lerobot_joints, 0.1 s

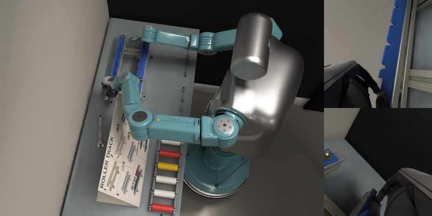R joints 48 0 -26 65 -20 -102 83, 590 -214 861, 0 0 -100, 38 -93 0, 2, tips 18 34 106, 18 58 108, 6 45 63. L joints 86 22 -109 77 40 -56 58, 617 149 864, 9 31 -95, -96 27 0, 2, tips 18 -34 106, 18 -57 108, 7 -45 63. Torso joints 328. Base. Camera 110 751 2365, 15 -39 -91, -90 -43 4
{"right_j1.pos": 48.1, "right_j2.pos": 0.1, "right_j3.pos": -26.1, "right_j4.pos": 65.1, "right_j5.pos": -20.2, "right_j6.pos": -101.6, "right_j7.pos": 83.5, "right_grip.pos": 2, "right_thumb_x.pos": 18.4, "right_thumb_y.pos": 34.0, "right_thumb_z.pos": 106.1, "right_index_x.pos": 18.3, "right_index_y.pos": 57.6, "right_index_z.pos": 108.0, "right_middle_x.pos": 6.1, "right_middle_y.pos": 44.8, "right_middle_z.pos": 62.8, "left_j1.pos": 86.4, "left_j2.pos": 22.2, "left_j3.pos": -108.8, "left_j4.pos": 77.2, "left_j5.pos": 40.0, "left_j6.pos": -55.8, "left_j7.pos": 58.4, "left_grip.pos": 2, "left_thumb_x.pos": 18.1, "left_thumb_y.pos": -33.8, "left_thumb_z.pos": 106.5, "left_index_x.pos": 18.4, "left_index_y.pos": -57.3, "left_index_z.pos": 107.6, "left_middle_x.pos": 6.6, "left_middle_y.pos": -44.9, "left_middle_z.pos": 62.8, "t1.pos": 327.8, "forward.pos": 0.0, "left.pos": 0.0, "turn_left.pos": 0.0}

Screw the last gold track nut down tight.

{"right_j1.pos": 48.5, "right_j2.pos": -0.2, "right_j3.pos": -25.9, "right_j4.pos": 64.3, "right_j5.pos": -20.5, "right_j6.pos": -101.8, "right_j7.pos": 84.3, "right_grip.pos": 1, "right_thumb_x.pos": 18.4, "right_thumb_y.pos": 39.0, "right_thumb_z.pos": 104.1, "right_index_x.pos": 19.3, "right_index_y.pos": 52.6, "right_index_z.pos": 106.0, "right_middle_x.pos": 6.1, "right_middle_y.pos": 44.6, "right_middle_z.pos": 62.9, "left_j1.pos": 86.5, "left_j2.pos": 22.3, "left_j3.pos": -109.0, "left_j4.pos": 77.5, "left_j5.pos": 39.6, "left_j6.pos": -55.4, "left_j7.pos": 57.8, "left_grip.pos": 0, "left_thumb_x.pos": 18.1, "left_thumb_y.pos": -39.8, "left_thumb_z.pos": 103.5, "left_index_x.pos": 19.4, "left_index_y.pos": -53.3, "left_index_z.pos": 105.6, "left_middle_x.pos": 6.6, "left_middle_y.pos": -44.7, "left_middle_z.pos": 62.8, "t1.pos": 327.9, "forward.pos": 0.2, "left.pos": 0.0, "turn_left.pos": 0.0}
